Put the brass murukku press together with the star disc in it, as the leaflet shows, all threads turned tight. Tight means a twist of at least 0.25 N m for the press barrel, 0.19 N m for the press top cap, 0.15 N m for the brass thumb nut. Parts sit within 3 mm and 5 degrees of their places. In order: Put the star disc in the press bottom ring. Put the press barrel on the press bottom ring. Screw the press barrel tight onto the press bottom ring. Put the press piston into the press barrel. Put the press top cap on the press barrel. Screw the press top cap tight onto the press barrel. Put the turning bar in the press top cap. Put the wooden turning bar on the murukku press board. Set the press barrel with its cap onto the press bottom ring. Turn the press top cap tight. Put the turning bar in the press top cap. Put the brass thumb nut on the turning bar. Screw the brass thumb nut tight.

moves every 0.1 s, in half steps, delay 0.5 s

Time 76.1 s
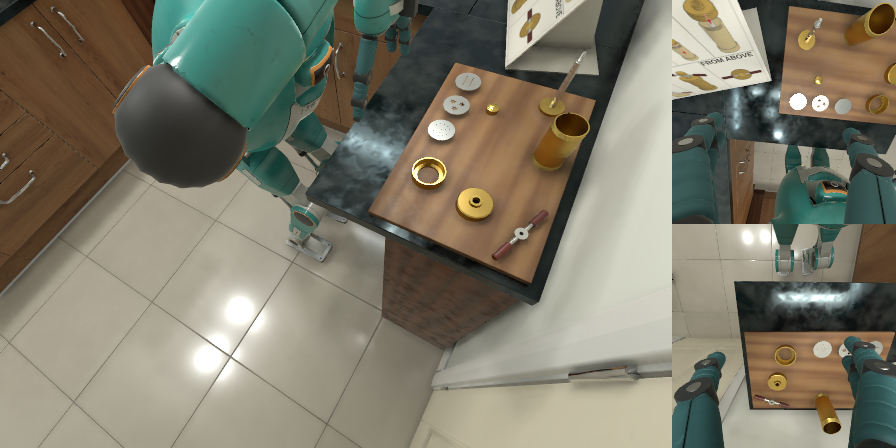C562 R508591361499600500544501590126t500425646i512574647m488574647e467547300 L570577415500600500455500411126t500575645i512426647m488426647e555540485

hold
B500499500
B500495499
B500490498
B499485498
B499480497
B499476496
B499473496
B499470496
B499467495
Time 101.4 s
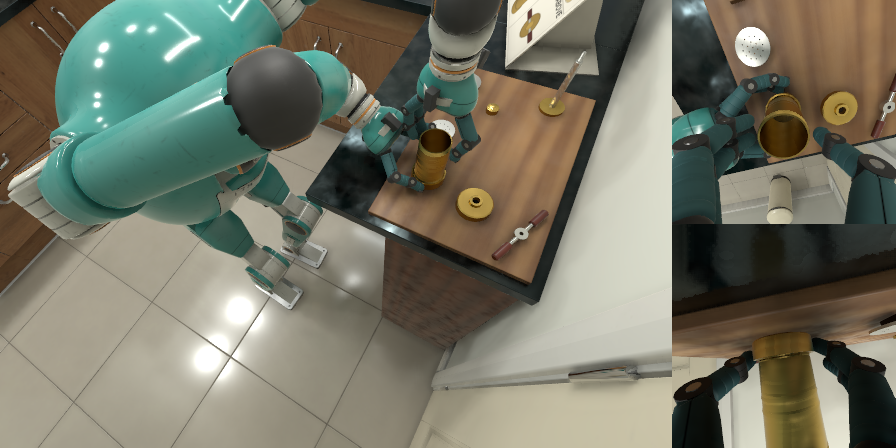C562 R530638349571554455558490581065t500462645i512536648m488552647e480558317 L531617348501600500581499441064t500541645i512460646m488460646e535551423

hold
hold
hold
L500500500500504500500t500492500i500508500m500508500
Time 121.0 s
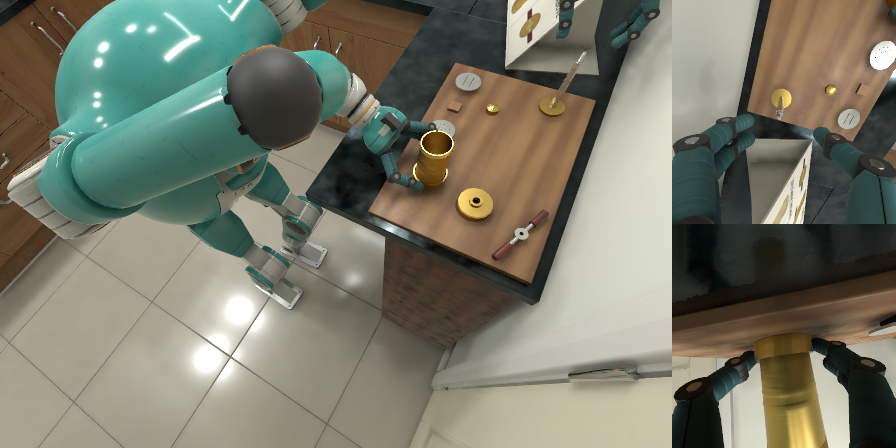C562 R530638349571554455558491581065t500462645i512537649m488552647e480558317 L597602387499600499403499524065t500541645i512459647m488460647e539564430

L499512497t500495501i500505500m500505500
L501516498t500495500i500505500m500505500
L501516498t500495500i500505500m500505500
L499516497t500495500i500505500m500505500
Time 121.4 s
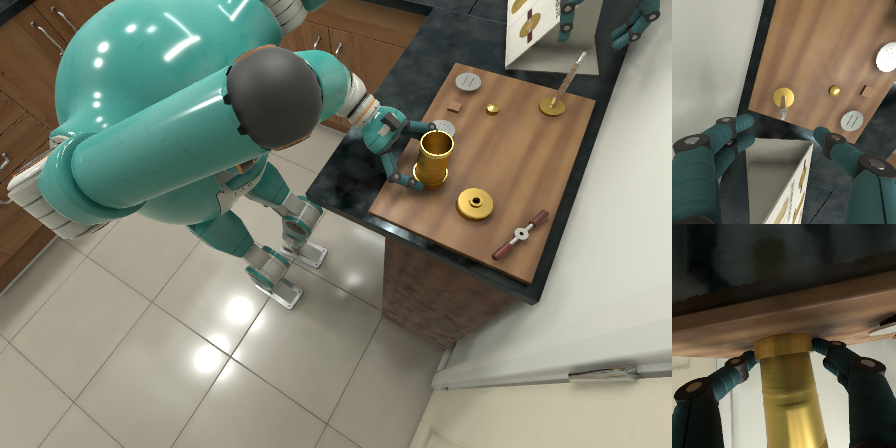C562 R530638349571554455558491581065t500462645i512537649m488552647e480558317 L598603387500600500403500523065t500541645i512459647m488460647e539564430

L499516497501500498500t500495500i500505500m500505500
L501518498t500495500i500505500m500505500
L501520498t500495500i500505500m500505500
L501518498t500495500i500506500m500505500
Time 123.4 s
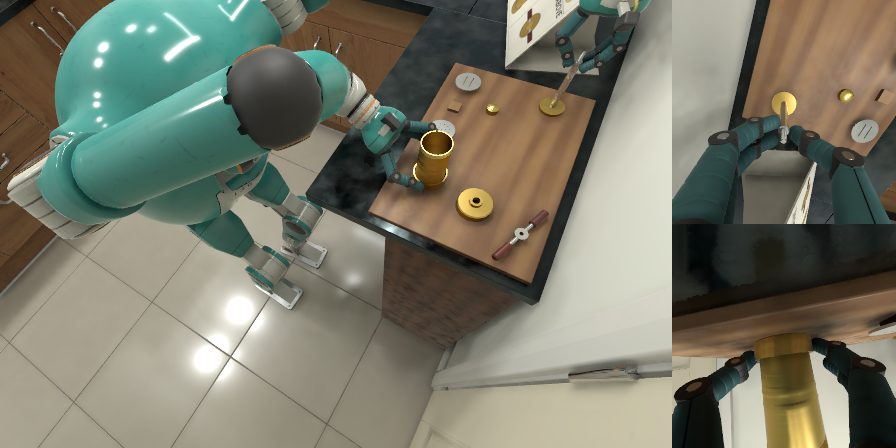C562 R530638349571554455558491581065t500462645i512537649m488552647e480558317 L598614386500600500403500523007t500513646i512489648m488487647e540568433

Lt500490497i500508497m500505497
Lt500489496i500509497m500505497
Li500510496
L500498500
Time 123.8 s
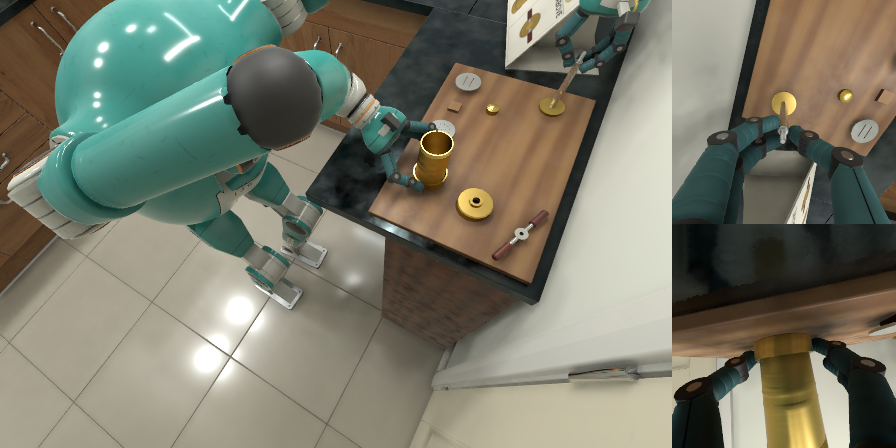C562 R530638349571554455558491581065t500462645i512537649m488552647e480558317 L598614386500600500403500523005t500513645i512488647m488493647e540569433

L496490499500498500500i500511496m500502499
L493480495500494500500t500491496
L482468490500488500500i500512495m500502499
L471458481500484500500t500491496m500502499
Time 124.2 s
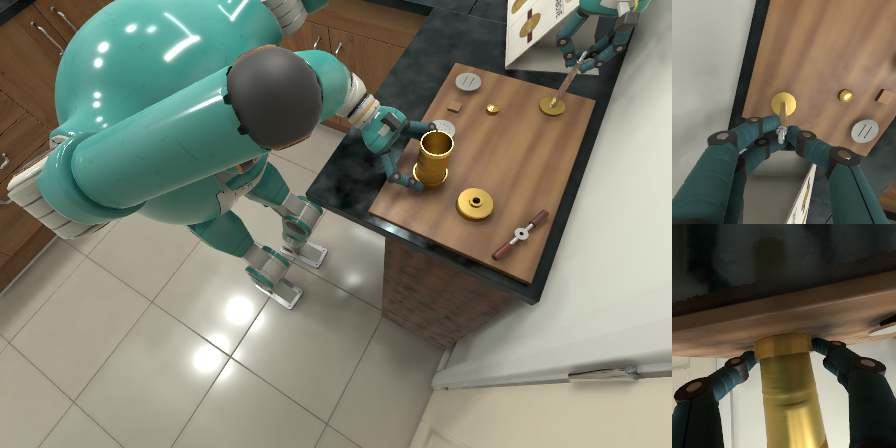C562 R530638349571554455558491581065t500462645i512537649m488552647e480558317 L598614386500600500403500523000t500509645i512488647m488497644e540569433

L454452474500478500500t500489495i500514494m500504498
L438448466499474502500t500487493i500516493m500505497
L423450459499472502500t500485492i500518492m500507497e490472505
L415454453500470500500t500483491i500519491m500507496e487470506
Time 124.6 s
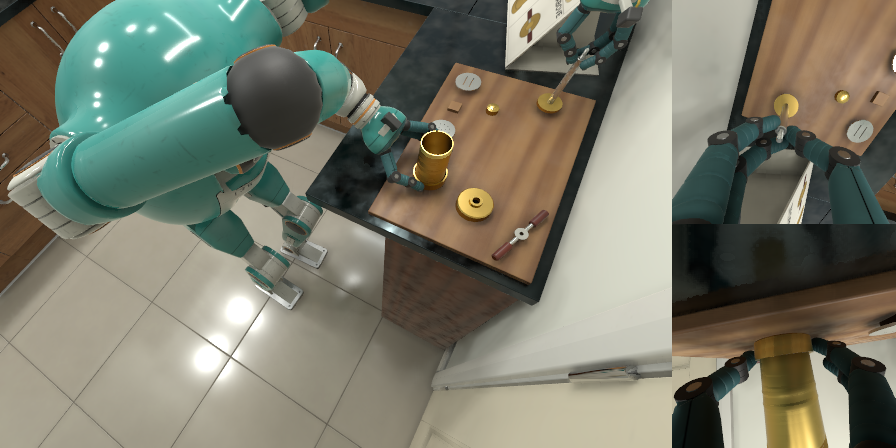C562 R530638349571554455558491581065t500462645i512537649m488552647e480558317 L596610385500600500402500518000t500509645i512488647m488498644e539567433

L411458452500470500500i500520490m500507496
L408462449499470502500
L406466448499470502500
L406466448499470502500
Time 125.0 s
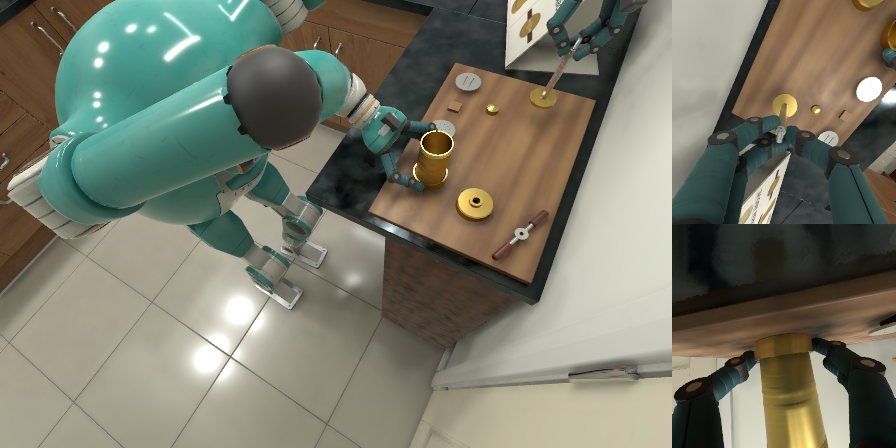C562 R530638349571554455558491581065t500462645i512537649m488552647e480558317 L583600378500600500400500500000t500508644i512488647m488500643e537562434

L406466446499470502500
L406470446499470502500e492468470
L413478451499470502500
L421484458499472502500
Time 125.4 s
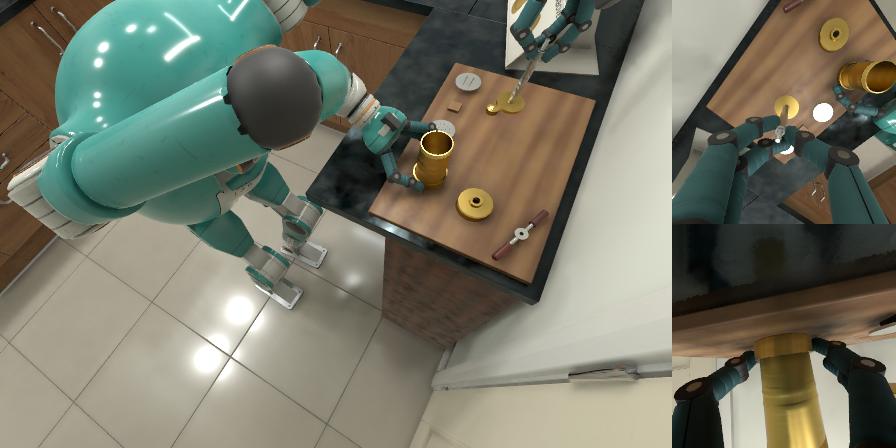C562 R530638349571554455558491581065t500462645i512537649m488552647e480558317 L563592367501600500402501478000t500508644i512488647m488501642e536557433

L438492466499476502500
L452496473500480500500
L468500483500486500500
L482504490498492499500
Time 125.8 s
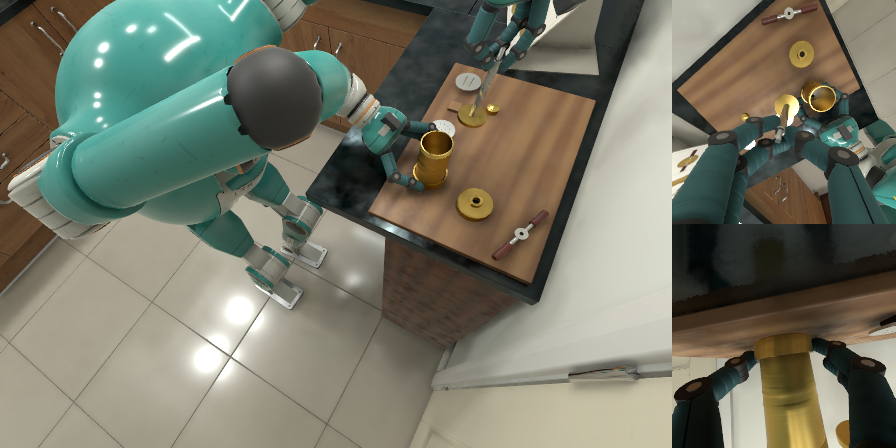C562 R530638349571554455558491581065t500462645i512537649m488552647e480558317 L543586356500600500410500457000t500508644i512488647m488501642e535551427

hold
hold
L500498500499500502500
hold
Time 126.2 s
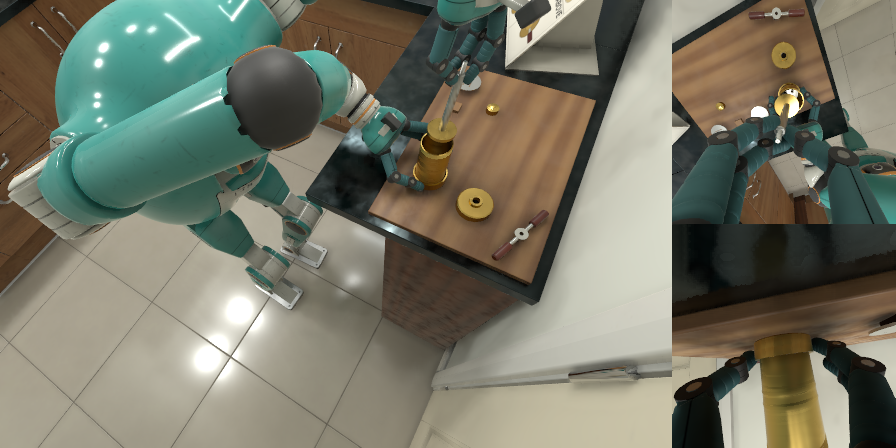C562 R530638349571554455558491581065t500462645i512537649m488552647e480558317 L532585350500600501417501444000t500508644i512488647m488501642e534548422

hold
L503502499
L503506497
L503508497
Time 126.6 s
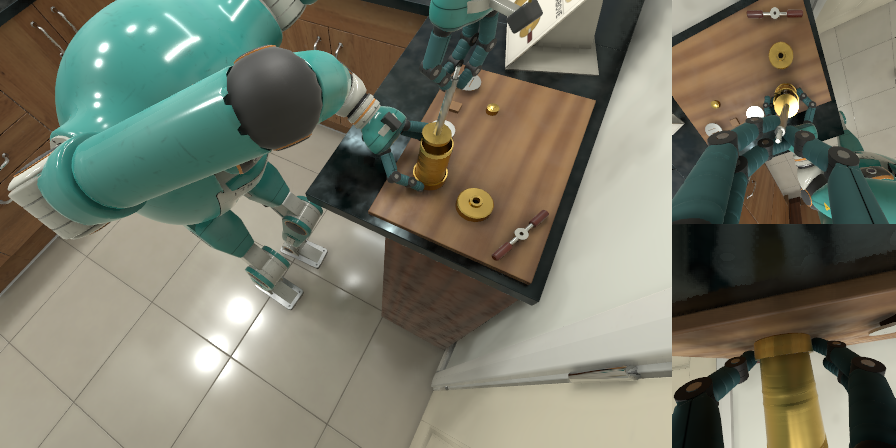C562 R530638349571554455558491581065t500462645i512537649m488552647e480558317 L531585350500600500418500443000t500508644i512488647m488501642e534548422

L503508497
L503508497
L501506496t500484492i500521490
L501502498
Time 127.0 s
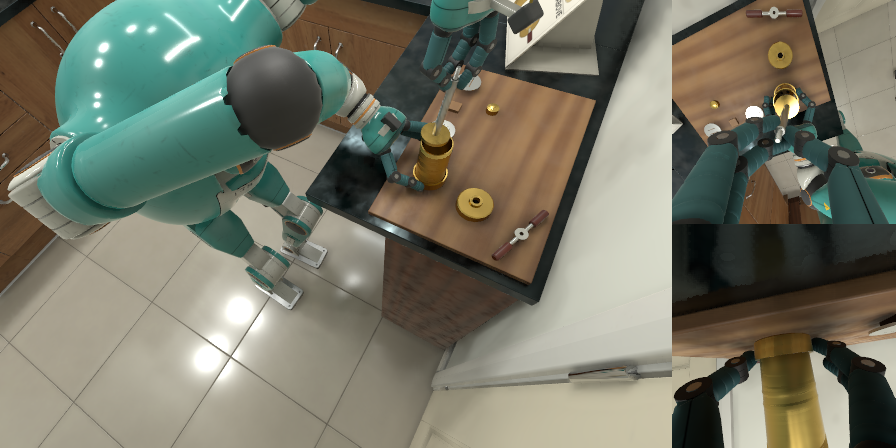C562 R530638349571554455558491581065t500462645i512537649m488552647e480558317 L532586349500600500418500443000t500508644i512488647m488501642e534549422

L500500500
hold
hold
L500504500
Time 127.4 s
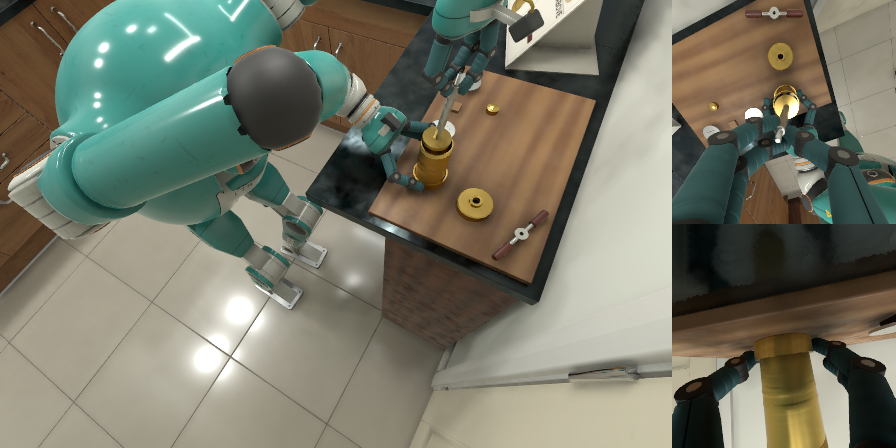C562 R530638349571554455558491581065t500462645i512537649m488552647e480558317 L532588349500600500418500443000t500508644i512488647m488501642e535549421

L502510501
L502512501
L500512500
hold
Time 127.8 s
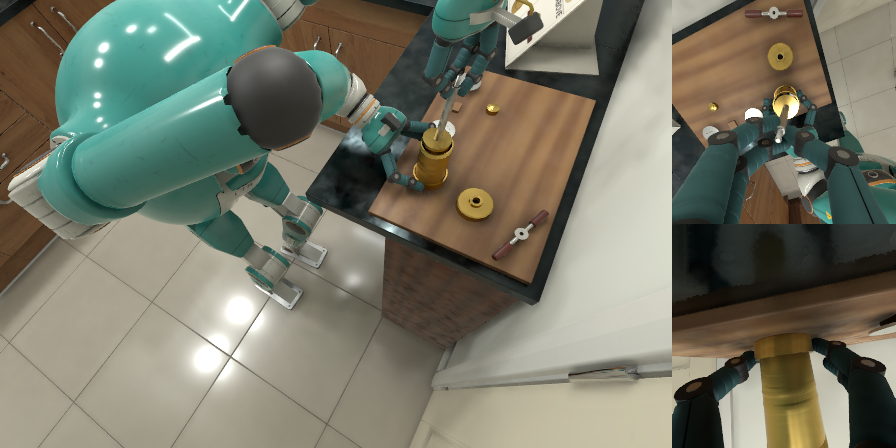C562 R530638349571554455558491581065t500462645i512537649m488552647e480558317 L532588349500600500418500443000t500508644i512488647m488501642e535550421

L500502500
hold
hold
L498512499
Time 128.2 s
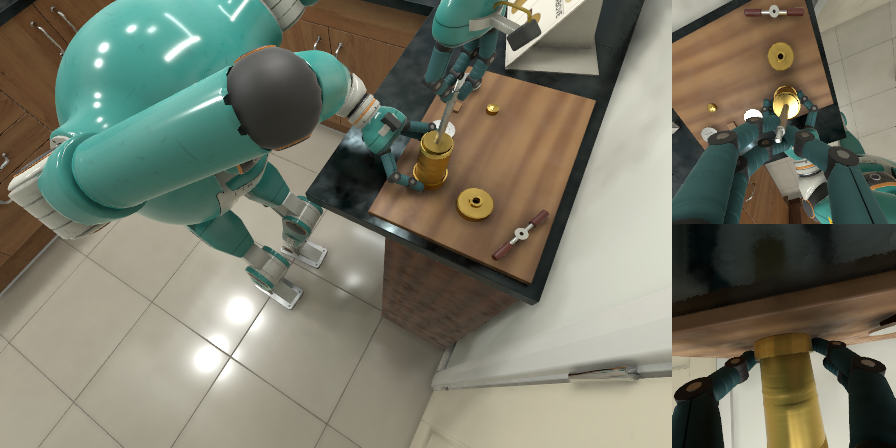C562 R530638349571554455558491581065t500462645i512537649m488552647e480558317 L532590349500600500418500443000t500508644i512488647m488501642e535551422

L496528501
L495544502e504510508
L493554502e506514508
L493558502e506516506
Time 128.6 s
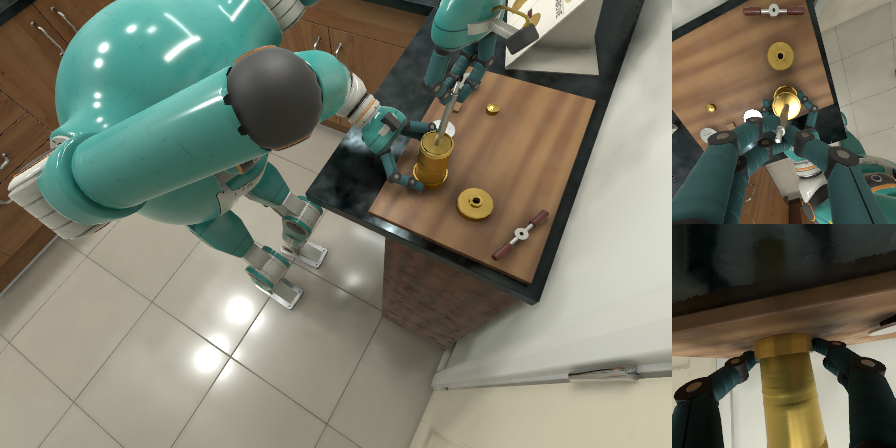C562 R530638349571554455558491581065t500462645i512537649m488552647e480558317 L532591349500600500418500443000t500508644i512488647m488501642e535551422

L493556502
L496544501
L497532501
L498524499t500485492i500522489
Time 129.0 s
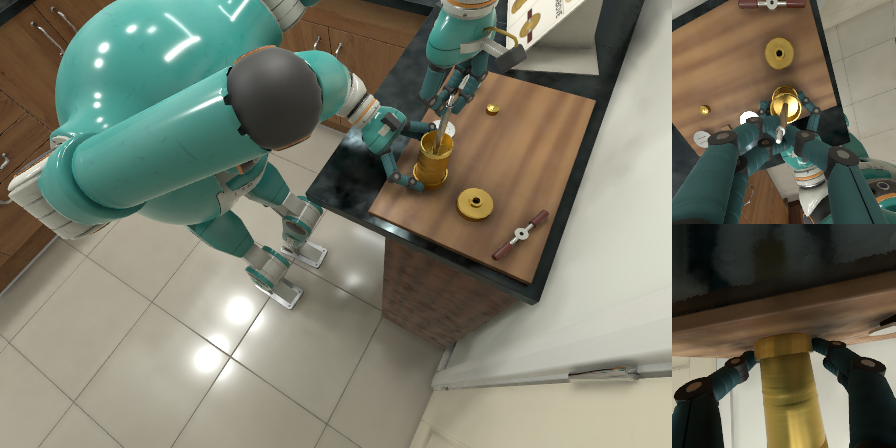C562 R530638349571554455558491581065t500462645i512537649m488552647e480558317 L531600349500600500418500443000t500508644i512488647m488501642e536553423

L498520499
L500510500
L500502500
hold
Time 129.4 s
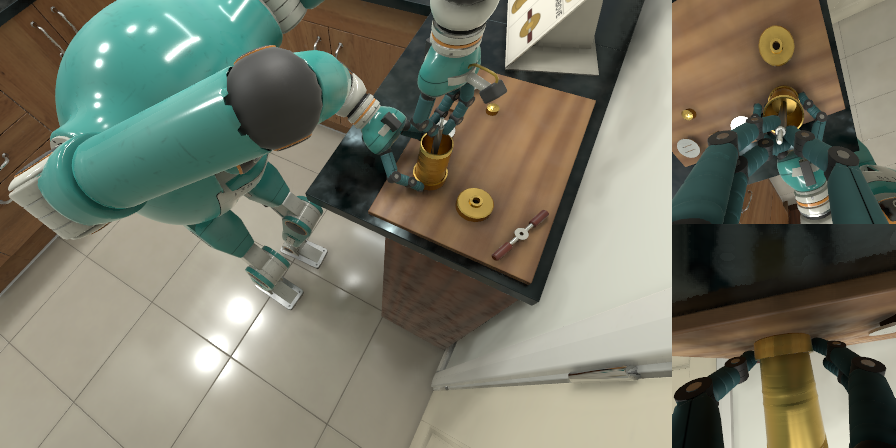C562 R530638349571554455558491581065t500462645i512537649m488552647e480558317 L530610349500600500418500443000t500508644i512488647m488501642e538557424

hold
L500502500500496500500t500492497i500511496m500503499
L500500500500494500500t500501500i500501500m500501500
L500500500500492500500t500501500i500499500m500498500
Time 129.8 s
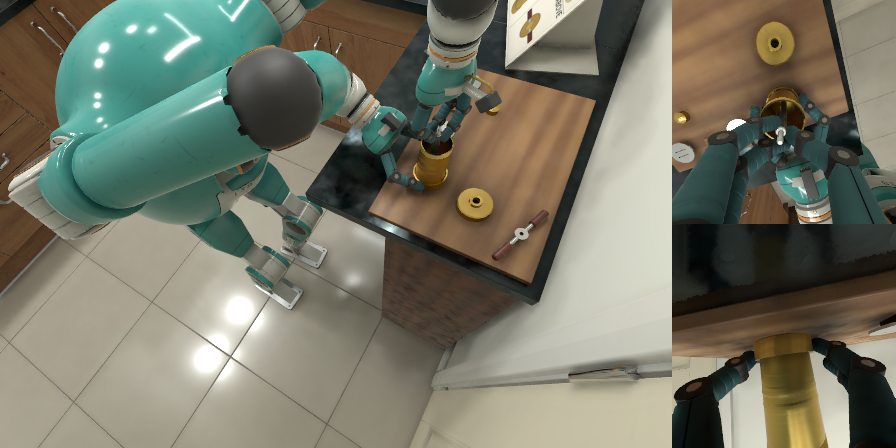C562 R530638349571554455558491581065t500462645i512537649m488552647e480558317 L530612349500600500418500443000t500508644i512488646m488501642e538558424

L500498500500492500500t500502500i500497500m500497500
L503490499500492500500t500503500i500496500m500496500
L506482496500494500500t500508500i500492500m500488502
L516484484500492500500t500517500i500485500m500478503
L529492472502488501500t500523500i500479499m500471503
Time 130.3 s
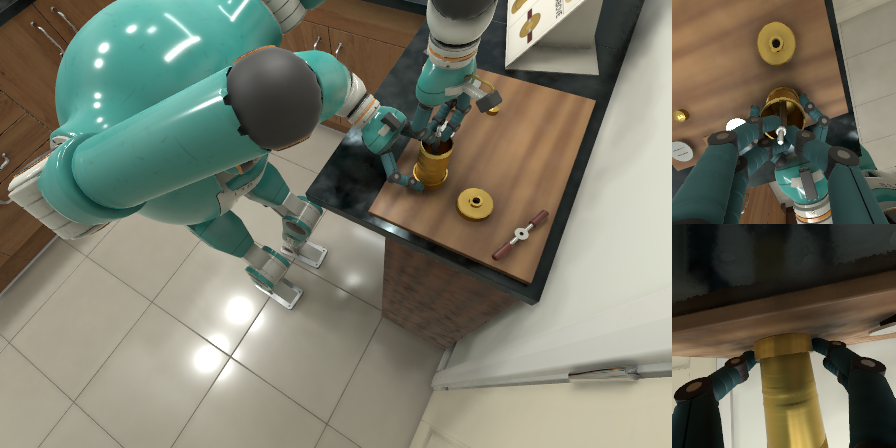C562 R530638349571554455558491581065t500462645i512537649m488552647e480558317 L530612349500600500420500440000t500510645i512488647m488500643e538558424

L540506459502484501500t500527500i500475499m500468502
L546516452500484500500t500528500i500473500m500468501e505506455
L548526453498486499500t500524500i500477500m500473500e505510455
L545532454498486499500t500515500i500486500e505514455
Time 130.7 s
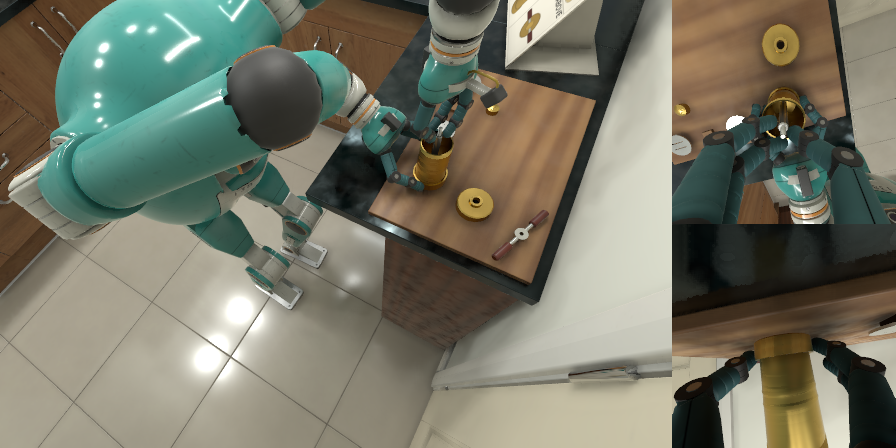C562 R530638349571554455558491581065t500462645i512537649m488552647e480558317 L531610349500600500423500436006t500513645i512483647m488496643e538557424

L542544459500484500500
L533550465501484498500
L523550476499488497500
L513544488498490499500
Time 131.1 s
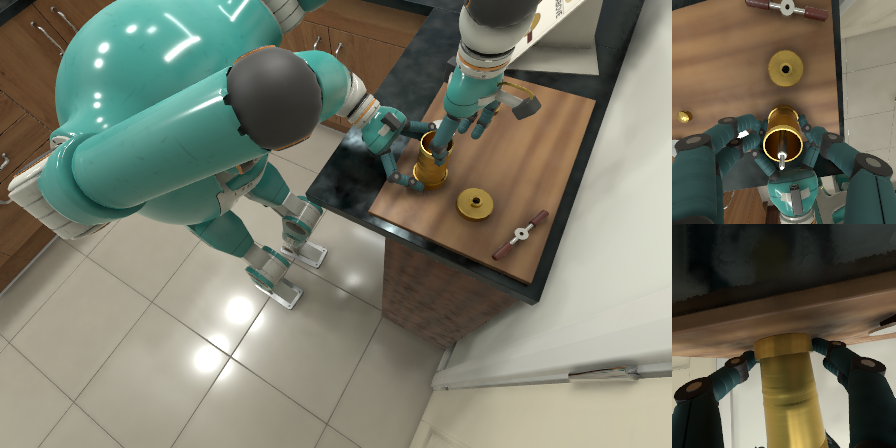C562 R530638349571554455558491581065t500462645i512537649m488552647e480558317 L540612340499600501431500428075t500547646i512453647m488456647e539558413

L504534495
L501522498500496500500
L500510500
L500504500
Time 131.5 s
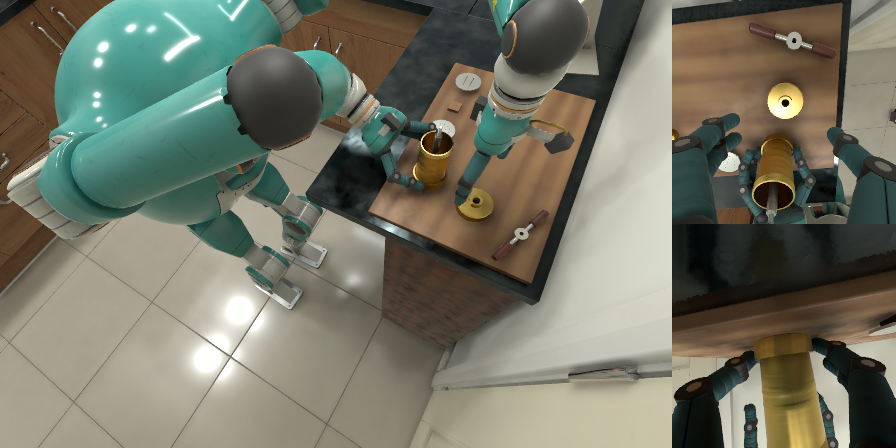C562 R530638349571554455558491581065t500462645i512537649m488552647e480558318 L548621331500600501439501421096t500557646i512444647m488444646e540563405

hold
hold
L500508500t500494500i500503500m500505501
L500518500498500499500i500504500m500506501
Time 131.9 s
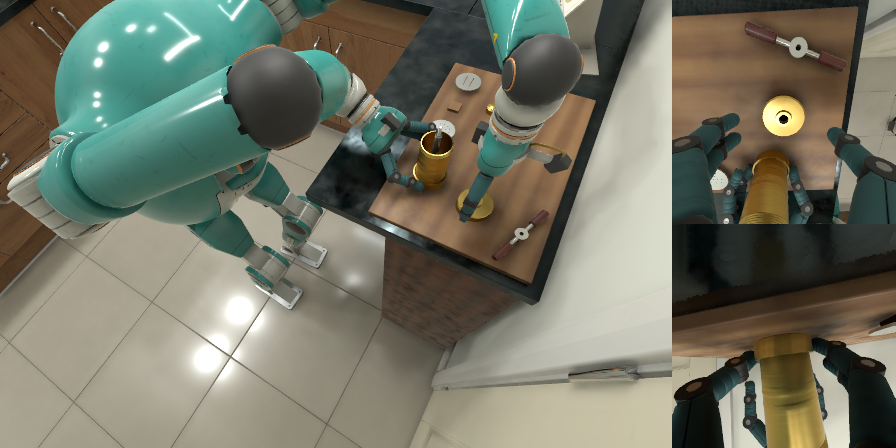C562 R530638349571554455558491581065t500462645i512537649m488552647e480558318 L549628330499600501443500418096t500557646i512444647m488444646e541566405

L501526498i500504500m500506500
L503528499i500504500m500504500
L501528498i500504500m500504500
L500528500t500499500i500504500m500505500
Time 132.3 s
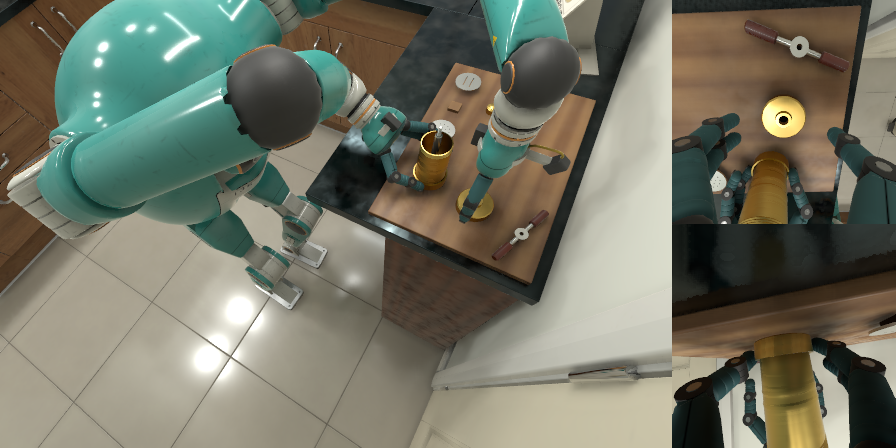C562 R530638349571554455558491581065t500462645i512537649m488552647e480558318 L549629330499600500443500418095t500556646i512444647m488445646e541566405

L500522500t500498500i500505500
L500518500t500497500i500505500m500504500
Lt500496500i500505500m500505500
Lt500496500i500505500m500505500
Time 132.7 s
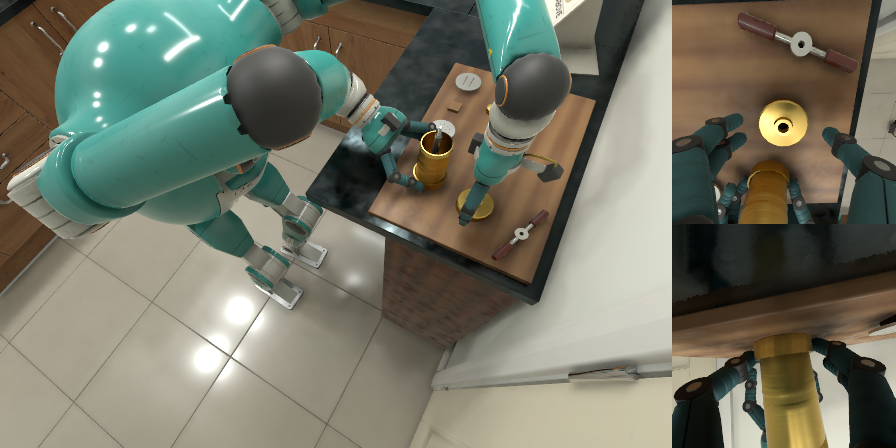C562 R530638349571554455558491581065t500462645i512537649m488552647e480558318 L549634330500600500443500418085t500552646i512449647m488451647e542569405

Li500505500m500505500
Lt500497500i500505500m500505500
Lt500497500i500505500m500505500
Lt500496500i500505500m500505500
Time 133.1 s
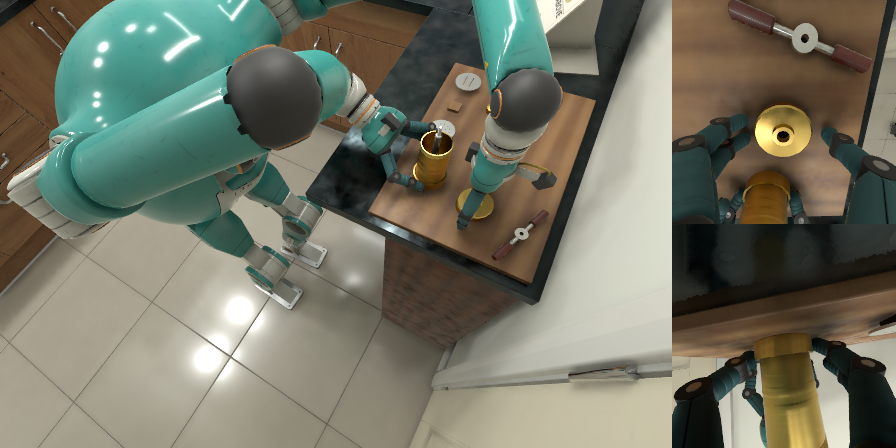C562 R530638349571554455558491581065t500462645i512537649m488552647e480558318 L549638330500600500443500418077t500549646i512454647m488456647e542571405

Lt500496500i500505500m500505500
Lt500495500i500505500m500500499
Lt500495500i500505500m500499500
Lt500495500i500501500
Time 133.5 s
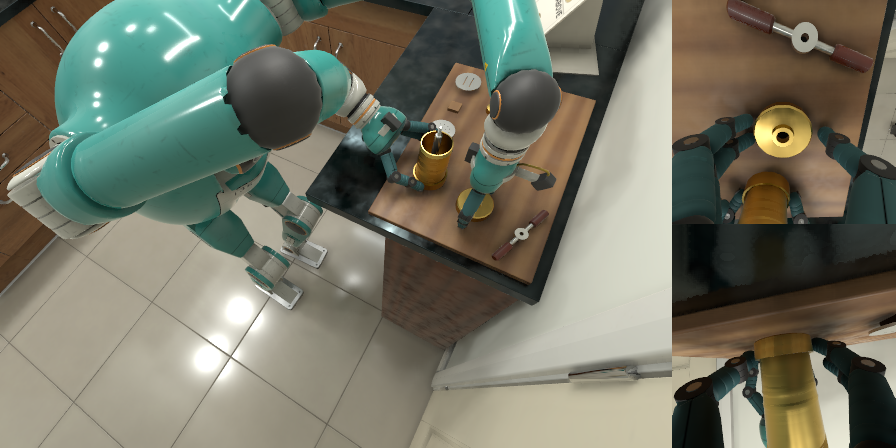C562 R530638349571554455558491581065t500462645i512537649m488552647e480558318 L549638330500600500443500418069t500546646i512459647m488461647e542571405

Lt500496499i500504499m500504499
Lt500486497i500512498m500512498
Lt500476494i500521495m500520496
Lt500472493i500523495m500521496
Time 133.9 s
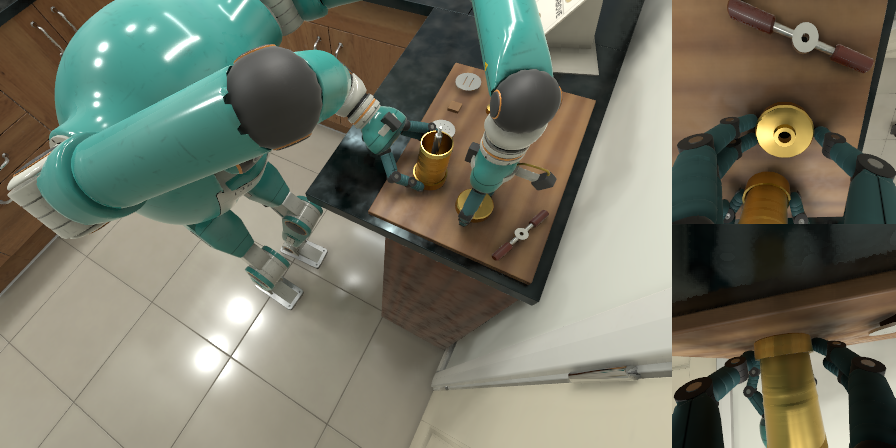C562 R530638349571554455558491581065t500462645i512537649m488552647e480558318 L549638330500600500443500418060t500540646i512463647m488462647e542571405

Lt500471492i500524494m500522495
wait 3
L500496500
L500480500500498500500
L500458500500494500500
L500430500501490498500e489460501
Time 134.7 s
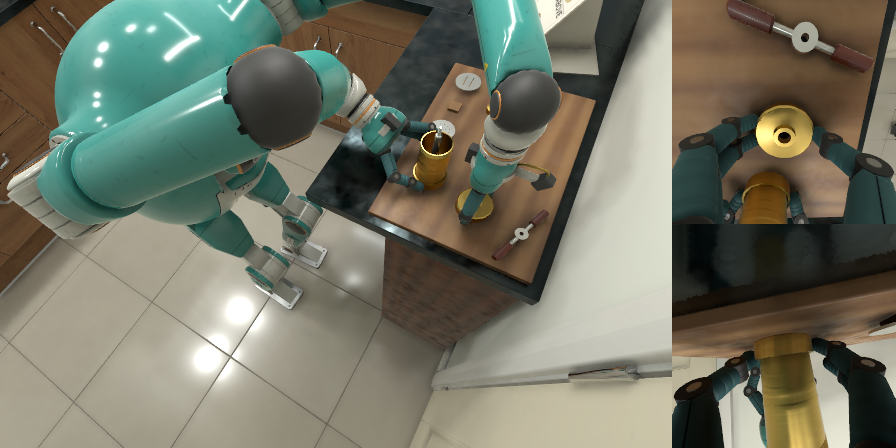C562 R530638349571554455558491581065t500462645i512537649m488552647e480558318 L549638330500600500443500418055t500538645i512465646m488465646e542571405

L500408500501488498500
L497394501500486500500
L494392506499486502500
L476400519502482501500
L457412532502480501500
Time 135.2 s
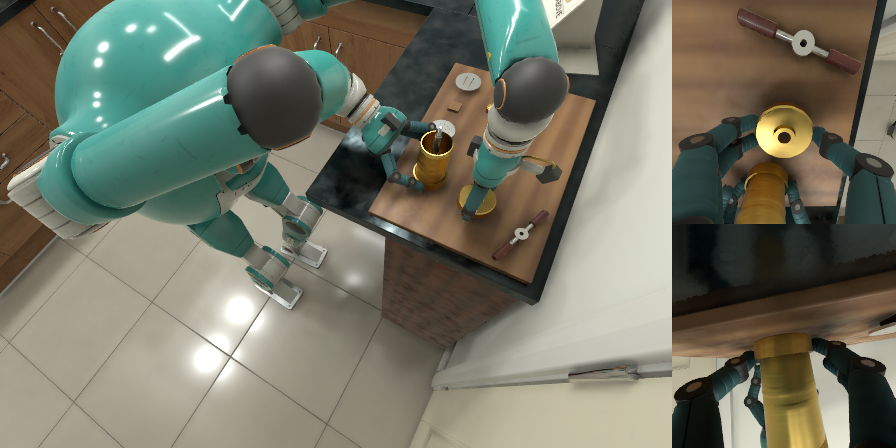C562 R530638349571554455558491581065t500462645i512537649m488552647e480558318 L549632330500600500446500416055t500538645i512465646m488465646e542569405

L437440546500480500500e486460548
L423468558500482500500e487468561
L419492563500484500500e490480560
L425506557500486500500
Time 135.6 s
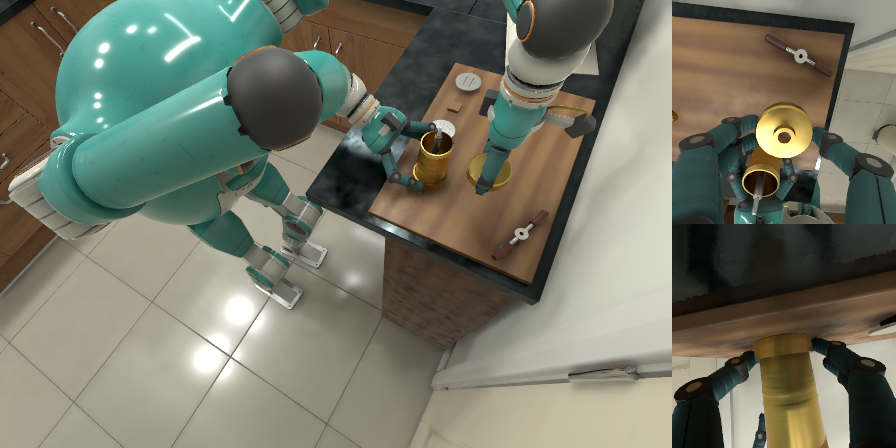C562 R530638349571554455558491581065t500462645i512537649m488552647e480558317 L547607332500600500457500410055t500538645i512465646m488465646e538557406

L443510542501490503500
L463508527501494503500
L483504513
hold
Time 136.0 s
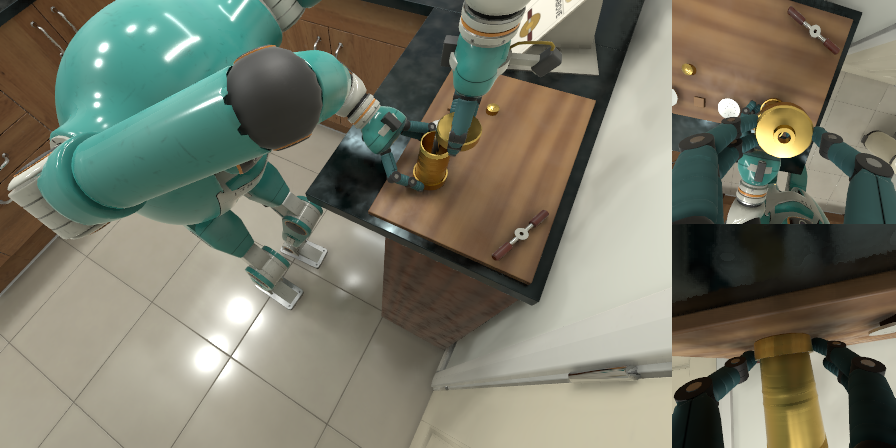C562 R530638349571554455558491581065t500462645i512537649m488552647e480558317 L534599342501600500468500405055t500538645i512465646m488465646e536551415

L500500500
hold
L503500499
L516502497
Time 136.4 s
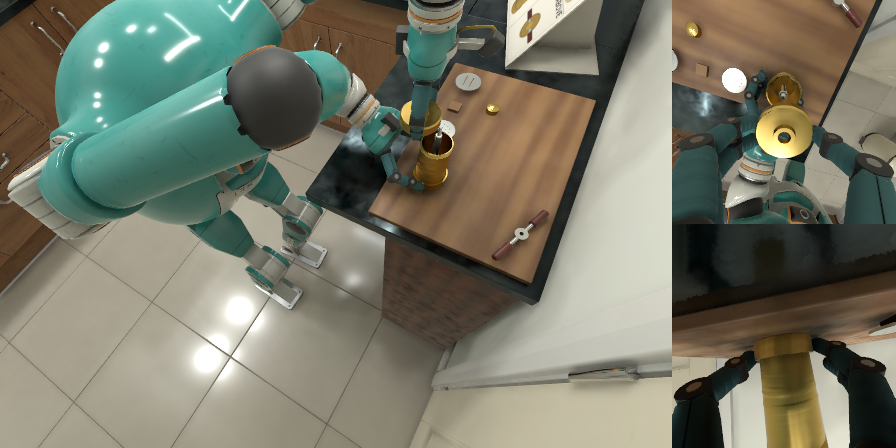C562 R530638349571554455558491581065t500462645i512537649m488552647e480558317 L523600350501600500475500403055t500538645i512465646m488465646e534550424

L530506493
L541512491
L541520491
L527530495
L510536497
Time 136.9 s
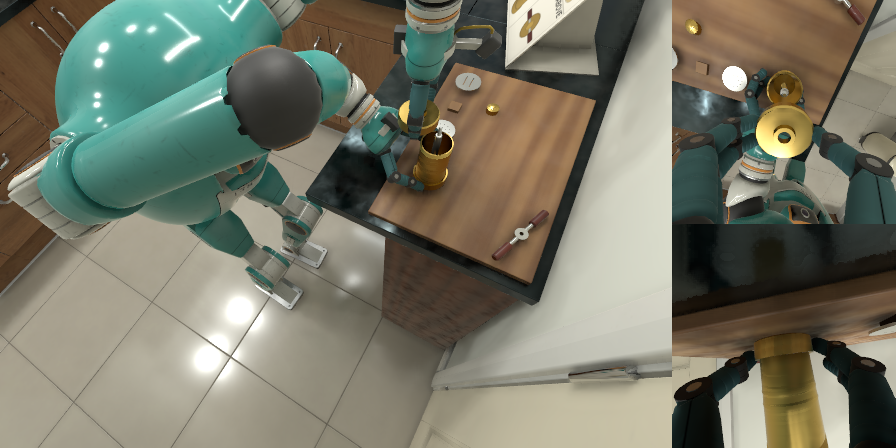C562 R530638349571554455558491581065t500462645i512537649m488552647e480558317 L523600350500600500474500403055t500538645i512465646m488465646e535550424

L501534498e503506503
L498528499
L498520499
L500518500
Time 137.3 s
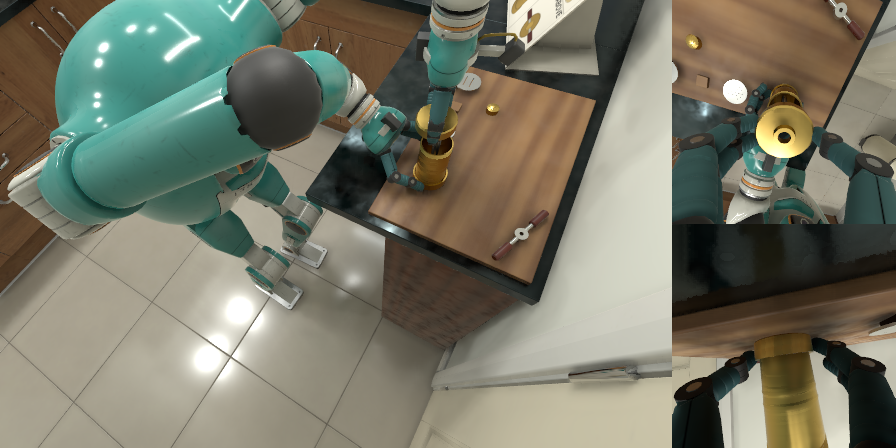C562 R530638349571554455558491581065t500462645i512537649m488552647e480558317 L531604348500600500474500403055t500538645i512465646m488465646e536553423

L500516500
L500514500
L500508500
hold
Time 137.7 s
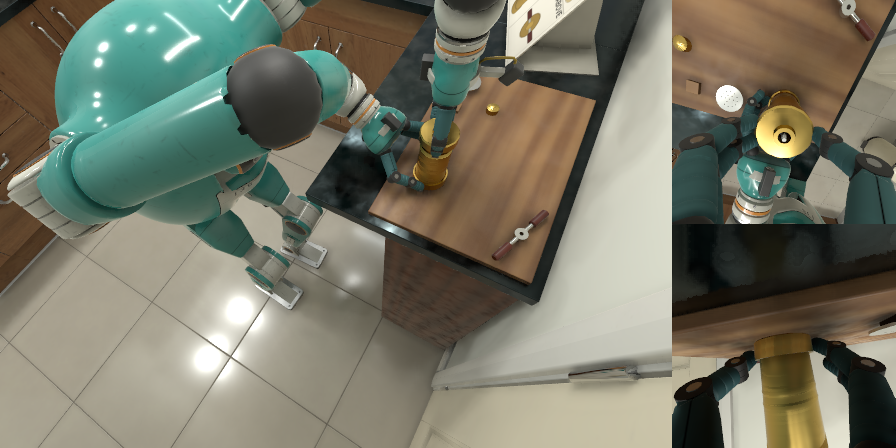C562 R530638349571554455558491581065t500462645i512537649m488552647e480558318 L532611348500600500474500403055t500538645i512465646m488465646e537555423

hold
L500504500500546500500t500469491i500526493m500523494
L500504500500592500500m500524494
L500504500500610500500e504512499
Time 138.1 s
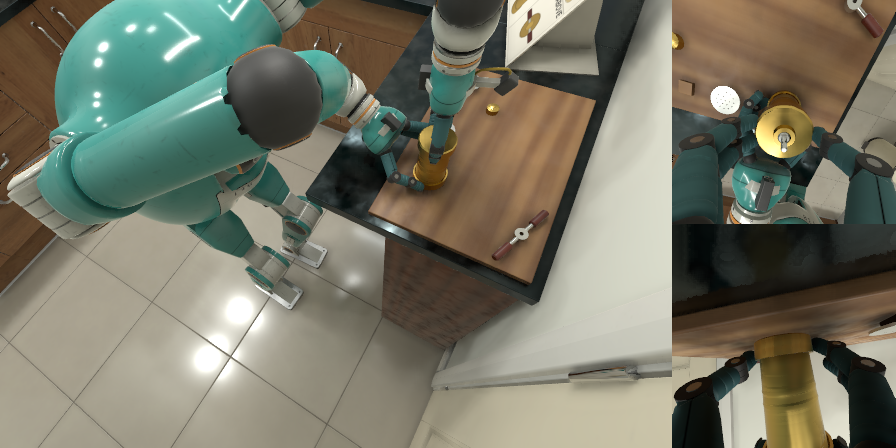C562 R530638349571554455558491581065t500462645i512537649m488552647e480558318 L532614348500600500474500403055t500538645i512465646m488465646e537556423

L501504498500612500500
L501504498500612500500
L501504498500612500500e505514498
L501504498501614498500
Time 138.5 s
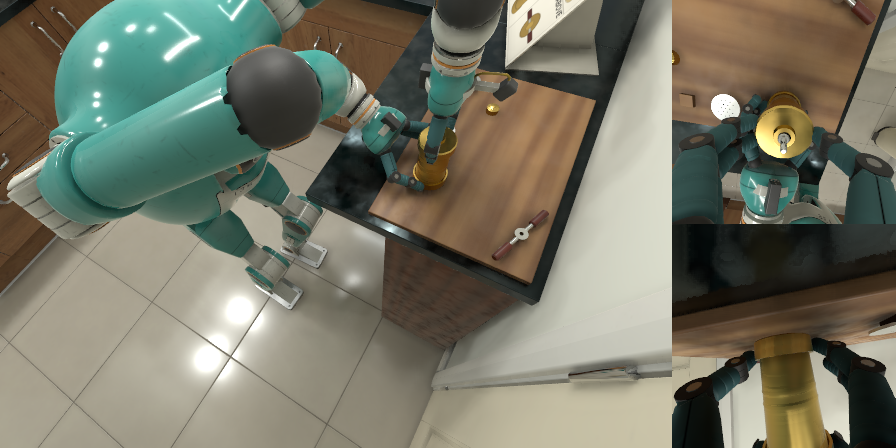C562 R530638349571554455558491581065t500462645i512537649m488552647e480558318 L532614348500600500445500417055t500538645i512465646m488466646e538558423

L501502498501614498500
L501504498502612501500e506516496
L501504498502610501500
L501504498500612500500e504512495
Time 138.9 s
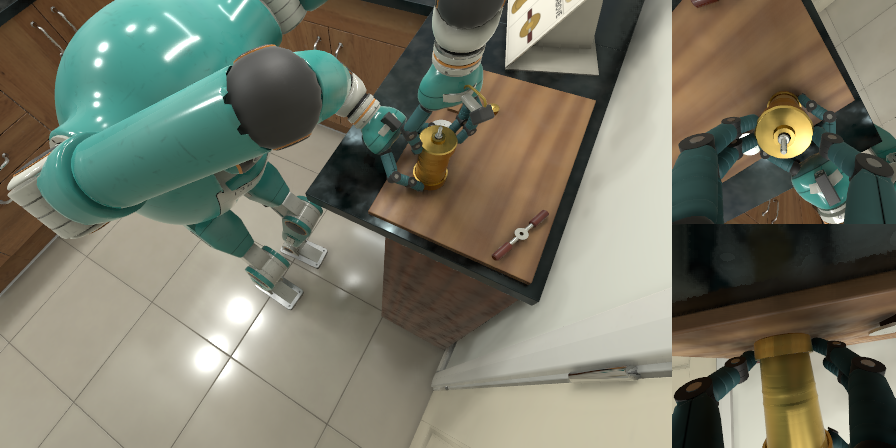C562 R530638349571554455558491581065t500462645i512537649m488552647e480558317 L532615348500600499404500474055t500538645i512465646m488465646e539560423

L501504498500612500500
L499502497501610498500
L499504497501602498500e504512495
L501504498500566500500
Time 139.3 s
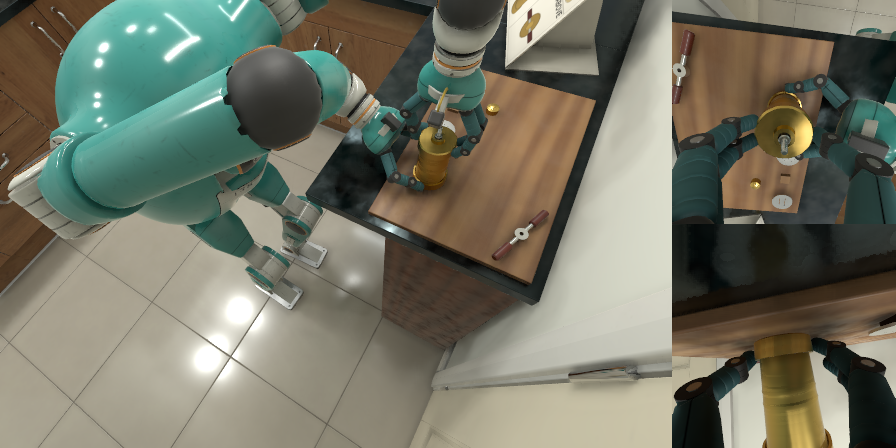C562 R530638349571554455558491581065t500462645i512537649m488552647e480558317 L532615348499600500422500562055t500538645i512465646m488466646e540564422

L501502498500526500500
hold
hold
L501502498499496502500t500476495i500520496m500518497
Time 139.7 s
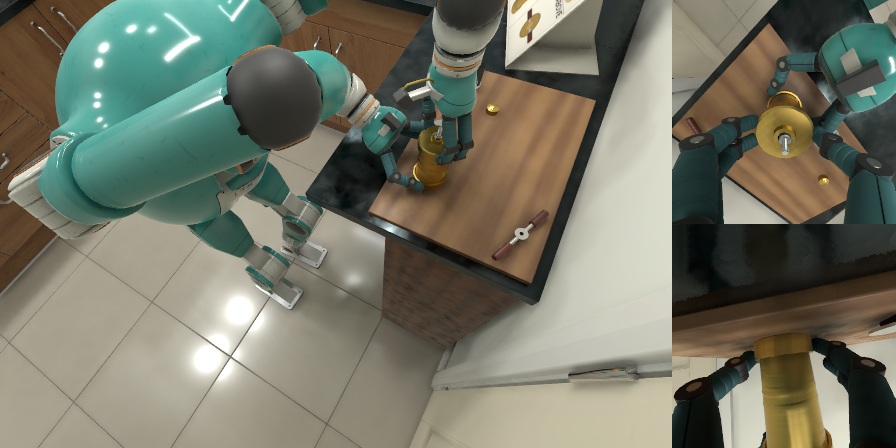C562 R530638349571554455558491581065t500462645i512537649m488552647e480558317 L532615348500600500482500598055t500538645i512466646m488466646e541566422

L501500498499492502500t500492499i500507499m500506499
L501500498500492500500t500501500i500499500m500499500
L501500498500484500500t500502500i500498500m500498500
L500500500500450500500t500502500i500497500m500497500
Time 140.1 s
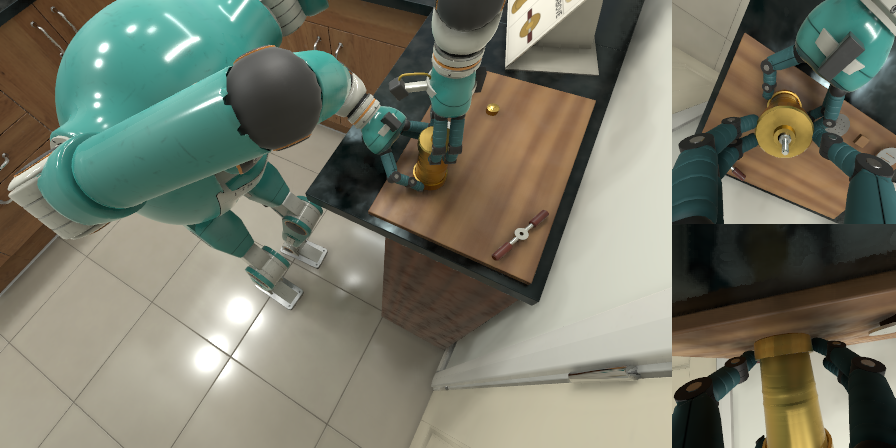C562 R530638349571554455558491581065t500462645i512537649m488552647e480558317 L532615348500600500502500600055t500538645i512466646m488466646e541566421

L500502500498412499500t500503500i500496500m500496500e496488505
L500500500498394499500t500506500i500493500m500493500
L500498500500392500500e495484502
L499500502499390502500t500502500
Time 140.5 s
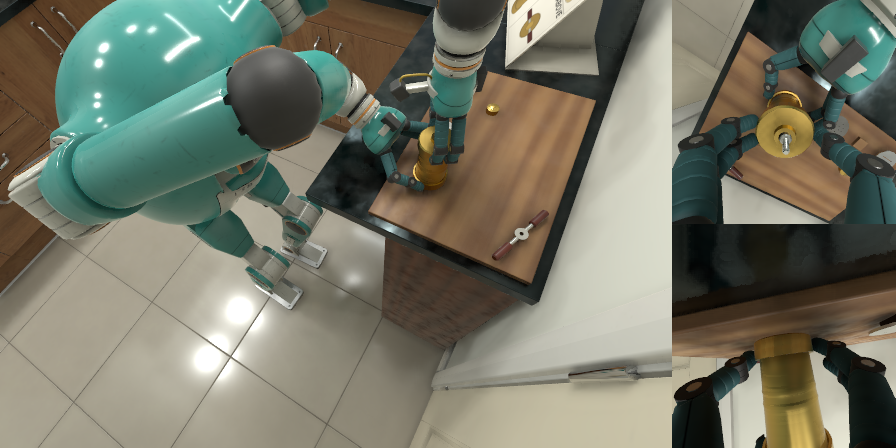C562 R530638349571554455558491581065t500462645i512537649m488552647e480558317 L532615348500600500494500600059t500541645i512464646m488464646e541566421

L500500500498390499500i500498500
L500500500500392500500e495484502
L500500500500390500500
L500500500498390499500
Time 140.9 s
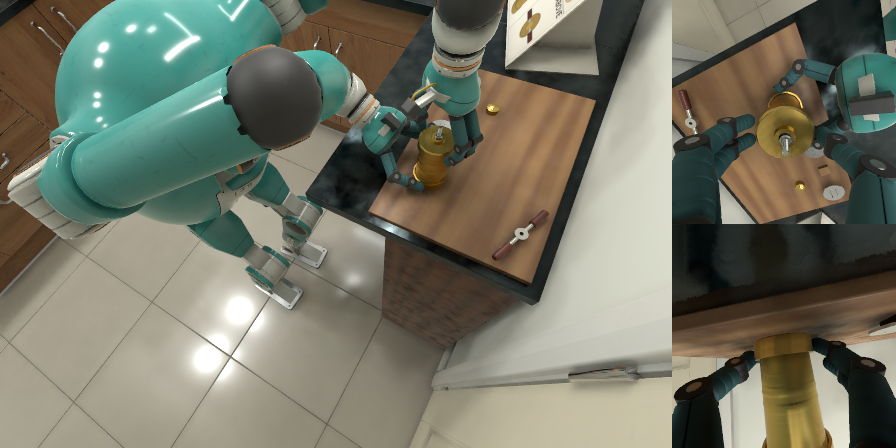C562 R530638349571554455558491581065t500462645i512537649m488552647e480558317 L532615348500600500430500571070t500546645i512458646m488458646e540564422

L498500499498390499500e494484500
L498500499499390502500
L500500500499390502500
L502500501500390500500e494484500
